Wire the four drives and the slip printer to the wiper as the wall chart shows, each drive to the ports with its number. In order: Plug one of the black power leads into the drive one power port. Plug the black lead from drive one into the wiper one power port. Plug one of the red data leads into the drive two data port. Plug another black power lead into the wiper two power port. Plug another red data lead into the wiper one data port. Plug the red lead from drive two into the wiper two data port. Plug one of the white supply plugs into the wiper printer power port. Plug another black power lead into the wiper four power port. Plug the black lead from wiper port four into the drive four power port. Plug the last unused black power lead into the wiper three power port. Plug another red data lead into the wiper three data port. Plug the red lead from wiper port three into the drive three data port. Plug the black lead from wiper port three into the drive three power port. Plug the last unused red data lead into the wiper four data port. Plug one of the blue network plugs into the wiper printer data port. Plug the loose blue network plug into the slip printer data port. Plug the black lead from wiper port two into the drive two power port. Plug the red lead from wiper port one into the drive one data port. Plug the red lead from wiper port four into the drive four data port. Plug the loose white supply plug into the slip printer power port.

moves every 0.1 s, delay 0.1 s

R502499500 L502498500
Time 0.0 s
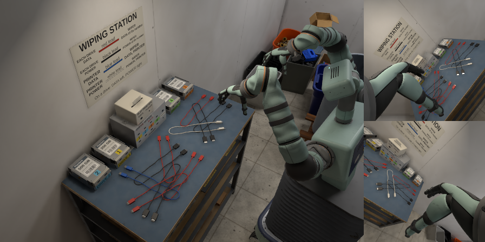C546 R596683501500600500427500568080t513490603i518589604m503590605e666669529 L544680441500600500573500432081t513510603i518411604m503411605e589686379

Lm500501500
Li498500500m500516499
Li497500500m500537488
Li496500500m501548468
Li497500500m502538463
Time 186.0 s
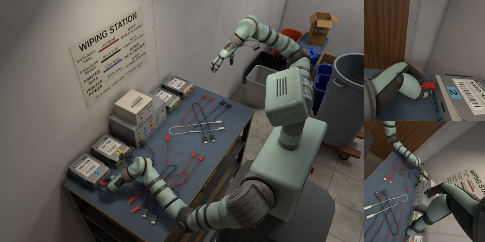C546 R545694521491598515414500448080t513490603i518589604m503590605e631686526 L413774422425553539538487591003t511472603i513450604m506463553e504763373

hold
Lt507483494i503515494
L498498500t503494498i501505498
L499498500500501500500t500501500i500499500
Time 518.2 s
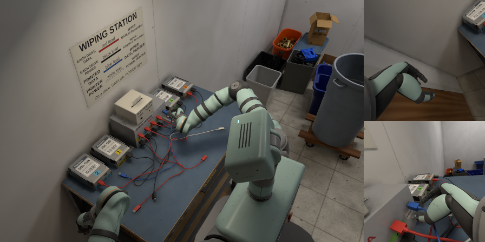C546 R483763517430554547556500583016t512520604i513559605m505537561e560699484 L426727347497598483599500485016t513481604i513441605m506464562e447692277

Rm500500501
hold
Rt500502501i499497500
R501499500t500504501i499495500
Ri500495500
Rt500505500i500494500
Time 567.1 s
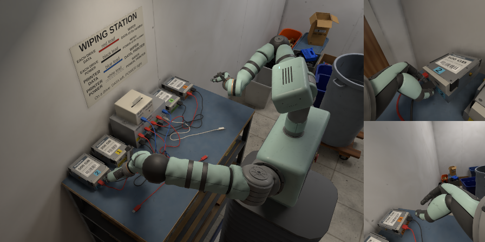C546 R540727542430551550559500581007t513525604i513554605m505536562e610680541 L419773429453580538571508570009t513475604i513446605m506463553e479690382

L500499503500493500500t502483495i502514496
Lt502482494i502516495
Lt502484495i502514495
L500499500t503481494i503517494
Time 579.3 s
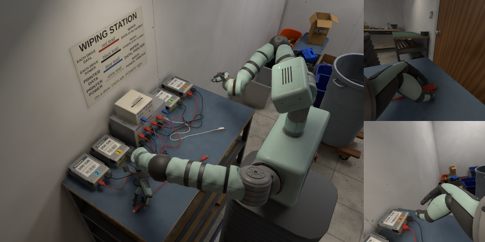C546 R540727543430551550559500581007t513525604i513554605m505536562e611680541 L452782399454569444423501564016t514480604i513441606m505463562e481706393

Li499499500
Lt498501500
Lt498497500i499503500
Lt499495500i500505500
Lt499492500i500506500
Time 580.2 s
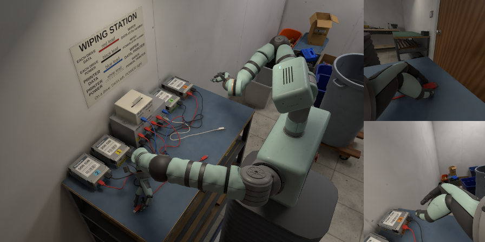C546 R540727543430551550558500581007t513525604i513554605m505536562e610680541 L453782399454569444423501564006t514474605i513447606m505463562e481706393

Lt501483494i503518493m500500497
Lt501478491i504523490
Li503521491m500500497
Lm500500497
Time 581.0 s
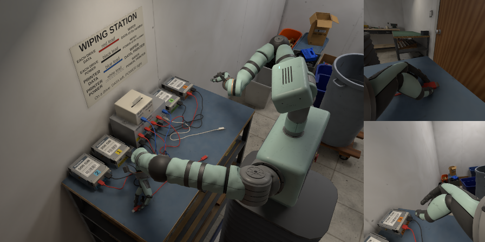C546 R540727543430551550559500581007t513525604i513554605m505536562e611680541 L452782399454569444423500564003t514472604i518449605m505463556e481706393

L500485499500501500500t501480492m500500498
L500472502500504500500t503483494i499518493m500500498
L498466513500514500500t505490497i497512496m500500498
L495467524500523501500t507491497i497511496m500499498
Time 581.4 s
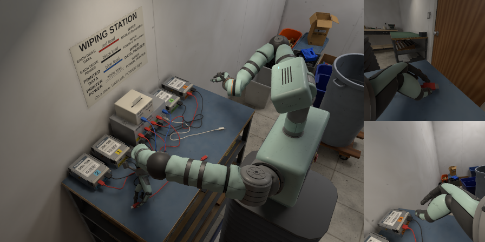C546 R540727542430551550559500581007t513525604i513554605m505536562e611680541 L451773401448569449430500572003t511471604i518449606m505463554e481697392

L493477530500527501500i497510496e505481512
L493488531500529501500t504491497i500510496
L492495530500529500500i501509497
L492497529501529500500t499490497
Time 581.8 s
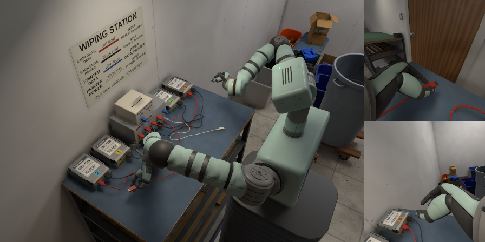C546 R540727543430551550559500581007t513525604i513554605m505536562e611680541 L447767418430568480472500596004t517473604i513449605m505462553e483690397

L492498528501530501500i501510497
L492498528501529501500t499487496i502512496
L491498530501529500500t500485495i503515495
L490499532501530500500t500484494i503517493
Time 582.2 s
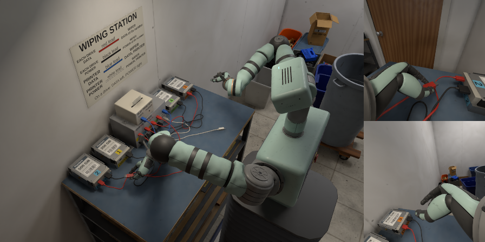C546 R540727542430551550559500581007t513525604i513554605m505536562e611680541 L443766433428568513517499599004t516472604i514449605m505462552e484687399

L488503534501529500500t500482493i503519492
L485508534502526500500t500480492i503521491
L486514527502517500500
L489517516501508500500
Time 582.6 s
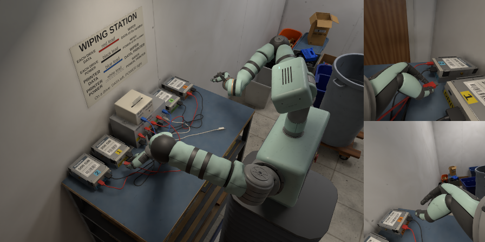C546 R540727543430551550559500581007t513525604i513554605m505536562e611680541 L438770446436568535546497589003t515472604i515449605m505462552e484691400

L494511506
hold
Lt503483494i500518492
Lt503490497i499512496
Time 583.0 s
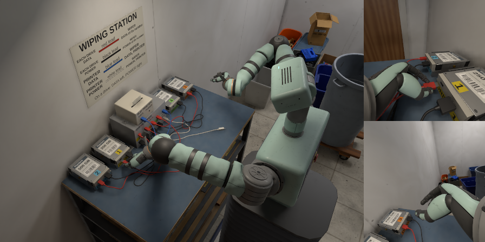C546 R540727543430551550559500581007t513525604i513554605m505536562e611680541 L436773448436568537548497588003t513472604i516449605m505462552e484694401

Lt503492498i499510497
Li501509497
L499499499
Lt501490497
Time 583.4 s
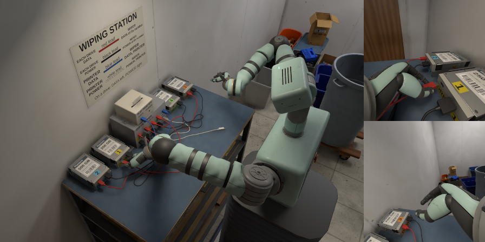C546 R540727543430551550559500581007t513525604i513554605m505536562e611680541 L436773448436568537548497588005t515473605i513449605m505462552e484694401

hold
hold
L499498499499507500500
L497497499498514501500
L496497498497515501500
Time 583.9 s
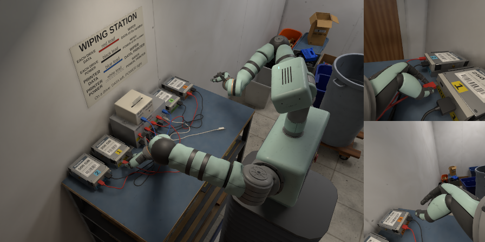C546 R540727543430551550558500581007t513525604i513554605m505536562e611680541 L435773449439568540554498584005t515473604i513449605m505462552e483693399

L496498498497514500500
L496498500499510500500
L496498500500505500500
L497498500500501500500t499490497
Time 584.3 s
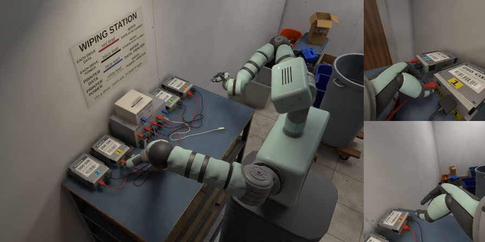C546 R540727542430551550558500581007t513525604i513554605m505536562e611680541 L433773449447569549568501573005t516473604i513449605m505462552e482692395

L498499499500498500500
L499499499500495500500
L500499499500494500500
L500499499500492500500t502489497i501510497
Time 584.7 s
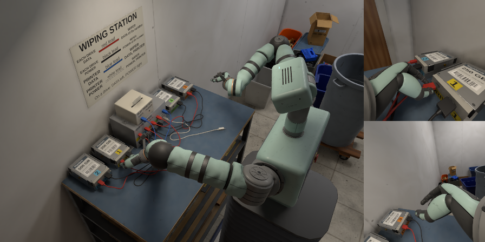C546 R540727543430551550559500581007t513525604i513554605m505536562e611680541 L433773449444570545564501577005t513473604i513449605m505462552e482693397

L500499500500491500500t503490497i501509497
L500498502500492500500t503489497i501510497
L500498503500493500500t504487496i502512496
L500499502t504485495i502514495
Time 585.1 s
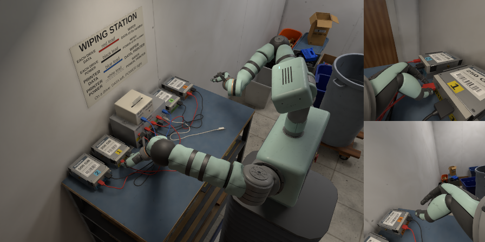C546 R540727543430551550559500581007t513525604i513554605m505536562e611680541 L433773450440570539555501583005t512473604i513449605m505462552e484694401

Lt505483494i503516494
Lt505481493i504518493
Lt505479492i504520491
Li502521491
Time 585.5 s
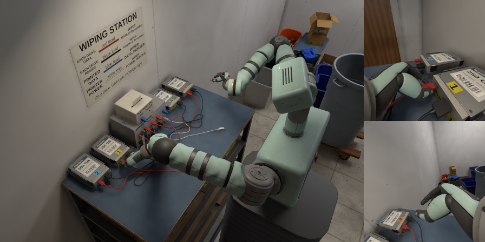C546 R540727542430551550558500581007t513525604i513554605m505536562e610680541 L433773450439570538553501584003t513471604i517449606m505462552e484694401

Li500521490
Li503520491
hold
L499499499501499501500
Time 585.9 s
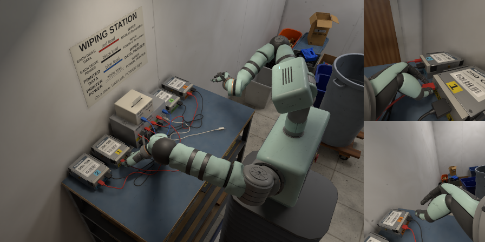C546 R540727543430551550559500581007t513525604i513554605m505536562e611680541 L433773450439570538554501584004t513472604i514449605m505462552e484694401

L500501500506496505500
L501503500512493511500
L501503500514493513500
L501502501513495513500t506479491
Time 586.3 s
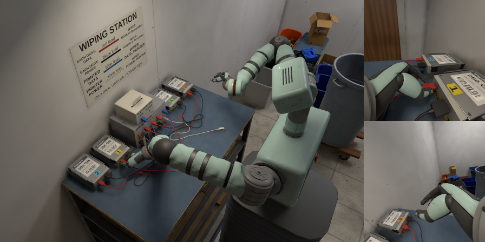C546 R540727543430551550559500581007t513525604i513554605m505536562e611680541 L433773450428556541547495588003t512472604i515449605m505462552e485698403

L500501501510496508500
L498499500508496501500e501503502
L497498500502499500500
L496498501496503503500t507480492i502521491
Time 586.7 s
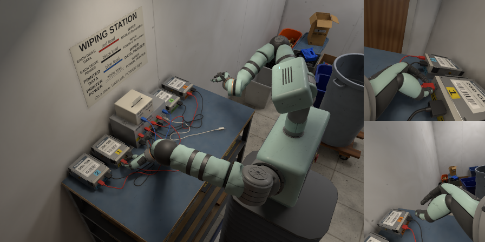C546 R540727542430551550558500581007t513525604i513554605m505536562e611680541 L433774451423547543543488590003t513471604i515449605m505462552e486699405

L496499501498501502500
L497499501503498498500
L497499501504498498500
hold
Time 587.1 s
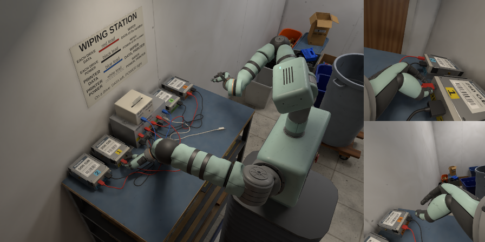C546 R540727543430551550558500581007t513525604i513554605m505536562e610680541 L433774451423547543543489590003t513471604i513449605m505462552e486700405

hold
L496499500499501499500
L495499501498502499500t508471485i506529485
L495499501499502499500t509465480i508533480
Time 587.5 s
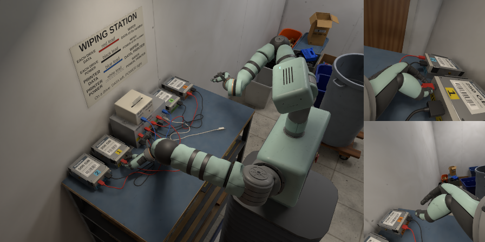C546 R540727542430551550559500581007t513525604i513554605m505536562e610680541 L433774451424548543544489589003t513471604i513449605m505462552e486699405

L495499501t509464479i508534479
L493499502503498498500
L492500503505497497500
L491500504500500500500t506465480i508535478
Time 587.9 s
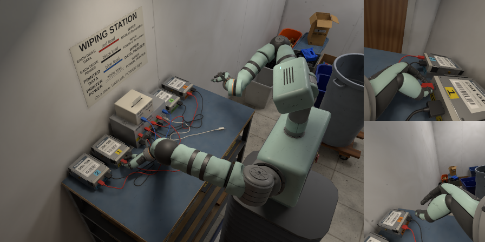C546 R540727542430551550558500581007t513525604i513554605m505536562e610680541 L432773451424549543542485590002t512471604i513449605m505462552e485700404

L490500504496502503500
L494501503499500500500
L496500502504497498500
L496500501504498498500
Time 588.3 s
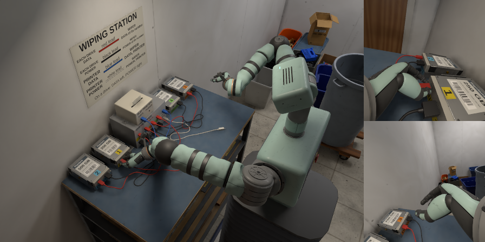C546 R540727543430551550558500581007t513525604i513554605m505536562e610680541 L430774452424550542542487590002t509470603i513449605m505462552e486701405

hold
hold
L497500501t508473487i506528485
L498500501t503490497i502510497
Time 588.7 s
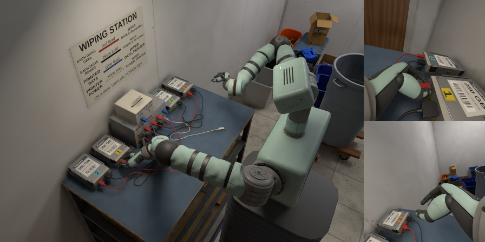C546 R540727542430551550559500581007t513525604i513554605m505536562e610680541 L430774452424549542540485590002t509470603i513449605m505462552e486701404

Lt500501500i500499500
Lt500501500i500499500
L498500500498503501500t500502500i500499500
L500500499496506503500t501502500i500499500
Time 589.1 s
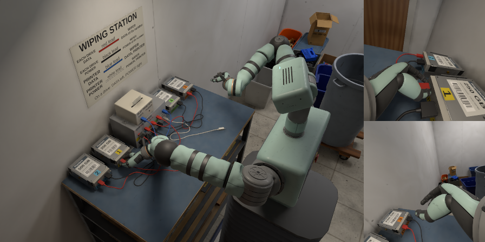C546 R540727543430551550559500581007t513525604i513554605m505536562e610680541 L430774453425550543542486590005t508472603i513447606m505462552e486700404

L504499496495506503500t502507500i500495499m500500501
L509499492496505502500t503510501i499492500m500500502
L511498490496505503500t503507501i499494500m500502506
L512498490496505503500i500498500m500501507
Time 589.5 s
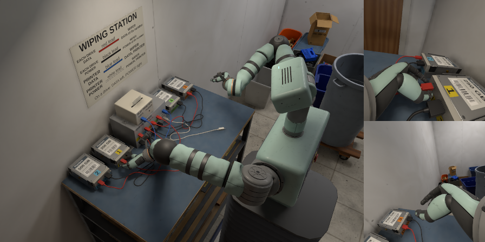C546 R540727543430551550559500581007t513525604i513554605m505536562e611680541 L433774450426549546550494586016t511480604i513440605m505463555e485698404

L512499491496505502500t502500500m500501506e502492503
L510499491496505502500i500501500m500500505e503492506
L506499494m500500502e502496504
Lm500500502
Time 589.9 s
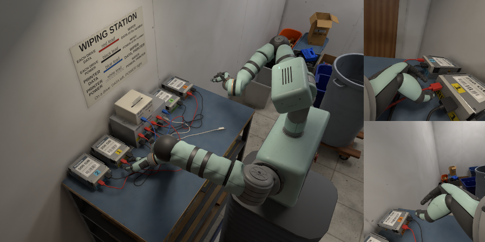C546 R540727543430551550559500581007t513525604i513554605m505536562e611680541 L437774447428549549556500583016t512481604i513441605m505464561e486694405

hold
hold
L500499499t500498500i500503500
L500500499t500496500i500505500
L500500499i500505500
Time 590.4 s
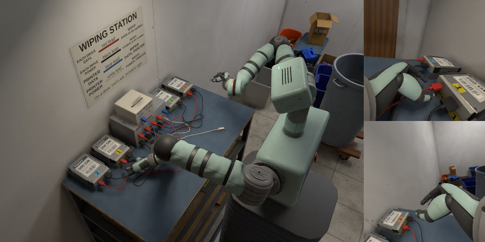C546 R540727543430551550559500581007t513525604i513554605m505536562e611680541 L437774447428550548556500583014t513480604i513442605m505464562e486695405

L500500500i500505500
L500500500t500497501i500505500
L500500499i500505500
L500500499t500497500i501505500
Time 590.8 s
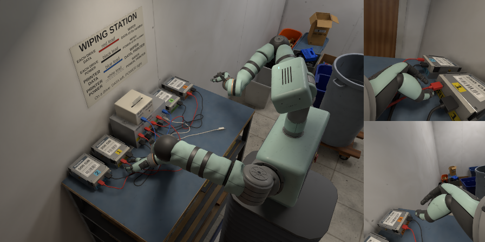C546 R540727543430551550559500581007t513525604i513554605m505536562e611680541 L436775448428550548556500583008t513476604i513448606m505464562e486695405

L500500500t500495500
L500498501500499500500t500497500
L499497501500497500500t500494498i500505498m500500499
L497496501500497500500t501489496i502511496m500500498
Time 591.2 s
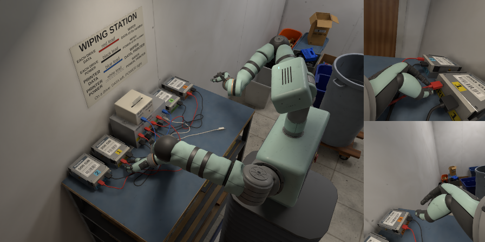C546 R540727543430551550559500581007t513525604i513554605m505536562e611680541 L436775448427550547555500584002t512472605i514452606m505464562e486696406

L496496502500497500500t502488496i502512496m500500497
L495496503500497500500t502494498i501506498
L493497504500497501500t502495499i501506498m500500497
L492499505500498501500t502495499i501506498
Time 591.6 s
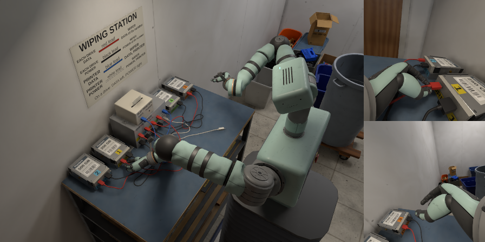C546 R540727542430551550558500581007t513525604i513554605m505536562e610680541 L436774448425550543550500587000t511468603i514455604m505464559e487697407

L492499506500498500500t503494499m500500497
L494499504t503493498i501508497
Lt504492498i502509497m500500498
Lt504491497i502511496m500499498
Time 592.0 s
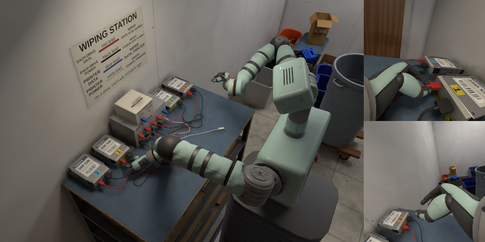C546 R540727542430551550558500581007t513525604i513554605m505536562e610680541 L435774449424550541548500588000t510468603i514455605m506464557e487698408

hold
Lt504489496i502513495m500499498
L496499501500502501500t504488496i503514494
L499499500500504501500
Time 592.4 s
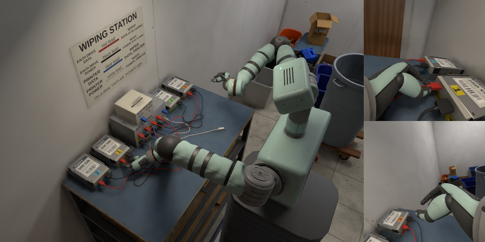C546 R540727542430551550559500581007t513525604i513554605m505536562e610680541 L435774449424550542549501587000t510468603i515455605m506462554e487697408

L501498499500505500500
L501496500500505500500t503490496m500500499
L502496502i495510495
Lt502492497m500500499
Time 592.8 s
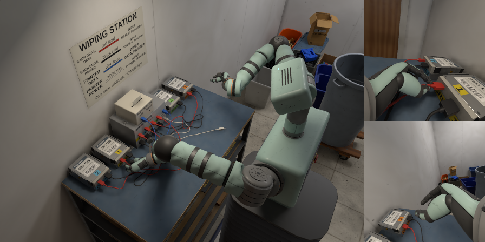C546 R539727542430551550559500581007t513525604i513554605m505536562e610680541 L435775447427550545553501585000t512462602i520458604m506462553e486696406

Li496510495
Li500512495
hold
L500498499500500500500t503503503i497496501m500501509
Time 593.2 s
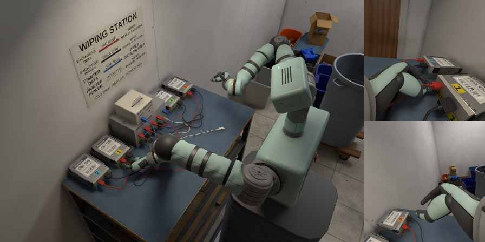C546 R540727542430551550559500581007t513525604i513554605m505536562e611680541 L436775448427550545553501585000t511462602i518458605m506462553e487696406

L500498500t502505502i496499500
Lt502497500i497505498m500501506
Lt504489496i501514494m500500499
Lt504487495i502515494
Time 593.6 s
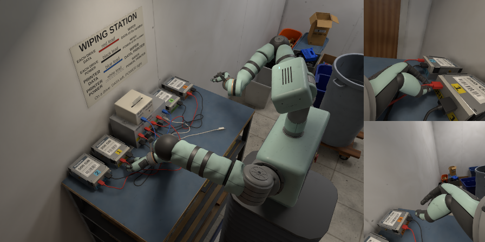C546 R540727543430551550559500581007t513525604i513554605m505536562e611680541 L436774448427550545553501585000t510464603i514457605m506464560e487696406

Lt504487495m500500497
Lt504488495i502513494
Lt503494497i500508496m499500500
Lt503504500i498497499m500500503
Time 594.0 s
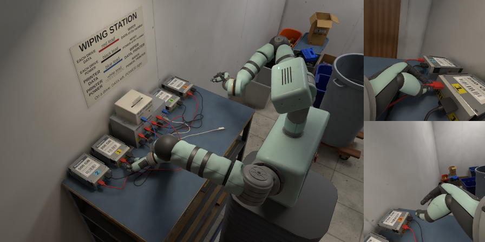C546 R540727542430551550559500581007t513525604i513554605m505536562e611680541 L435775448427551545553501585000t509463603i515459605m505464557e487696406

Lt503511502i498489501m500500505
Lt504512502i498488501m500500505
Lt503511502
hold
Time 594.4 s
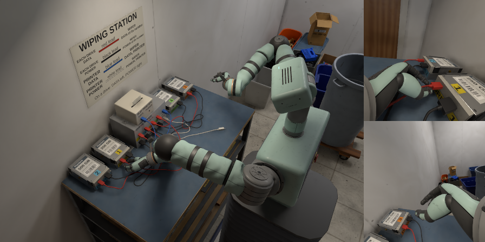C546 R540727543430551550559500581007t513525604i513554605m505536562e611680541 L436774448427550545553501585007t513475605i513447605m505464562e487696406

Lt500501500
hold
hold
L502496498
L508486494
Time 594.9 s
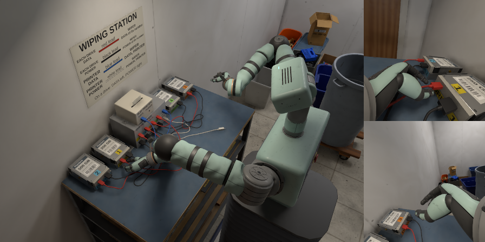C546 R540727543430551550559500581007t513525604i513554605m505536562e611680541 L436774448427550545553501585008t513476605i513447605m505464563e487695406

L514474488500498498500
L518463477497489492500
L520458467493481486500
L518461463492476482500
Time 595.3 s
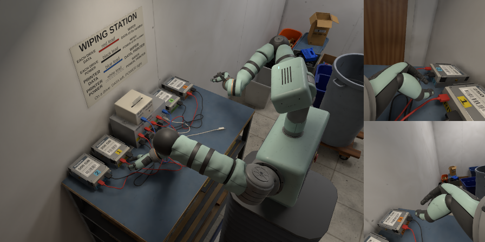C546 R540727543430551550559500581007t513525604i513554605m505536562e611680541 L443760438427560532540500592008t513475605i513446605m505464563e487679401

L514466461493473479500
L511470461495473478500
L511471460498473477500
L511470457500473478500
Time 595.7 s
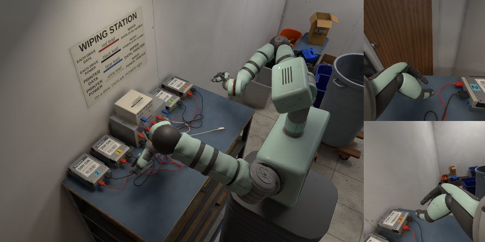C546 R540727543430551550558500581007t513525604i513554605m505536562e611680541 L449746418448585498497500600008t513475605i513446605m505464563e487667389

L512470457501476480500
L511475464502482485500
L508481472502488490500
L505489484501494495500
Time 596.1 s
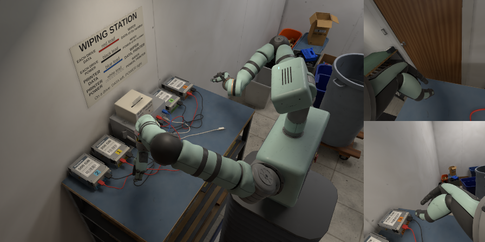C546 R540727542430551550558500581007t513525604i513554605m505536562e611680541 L454737403467594491473500596008t513475605i513446605m505464563e488660374

hold
L500499500499499500500
L500499500
B500501500
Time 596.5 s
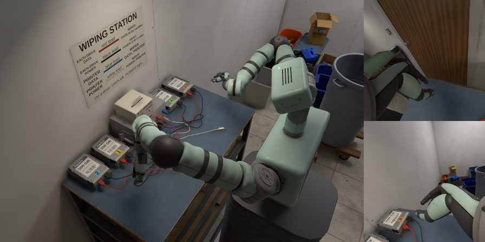C546 R540727543430551550559500581007t513525604i513554605m505536562e611680541 L454737403467594490472501596008t513475605i513446605m505464563e488660374

B501510500
B501523500
B501531499
B501529500
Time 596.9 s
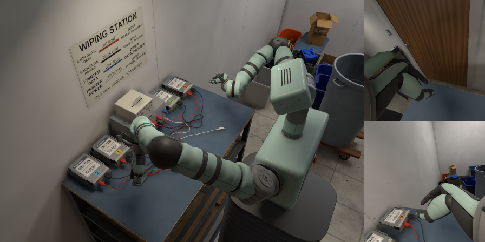C546 R536727537430551550559500581007t513525604i513554605m505536562e605680534 L449736397467594489472501596008t513475605i513446605m505464563e483660367

B501518500
hold
hold
hold
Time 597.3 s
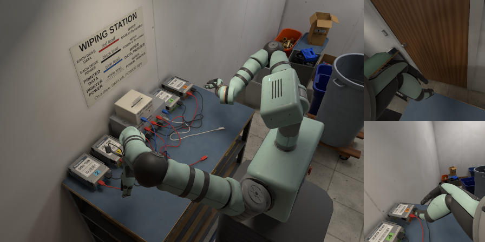C546 R532727531430551551559500581007t513525604i513554605m505536562e604680530 L446737392467594490472501596008t513475605i513446605m505464563e481659364

hold
hold
hold
hold
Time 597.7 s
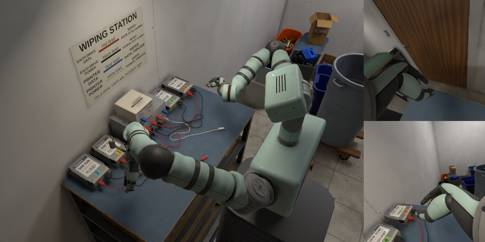C546 R532727532430551551559500581007t513525604i513554605m505536562e603680530 L446737392467594490472501596008t513475605i513446605m505464563e481660363

hold
hold
hold
R501499499500500501500
